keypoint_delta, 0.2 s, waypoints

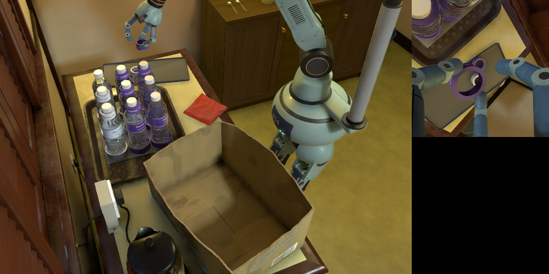R -242 769 1208, -46 88 -12, -63 -22 75, 47, tips 0 -33 146, 26 15 146, -28 17 146. Base. Camera 1021, 0 73 69, 100 0 0

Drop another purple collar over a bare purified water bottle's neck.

R538466414479494513500498494t500502499i500500500m502497499 B500501500
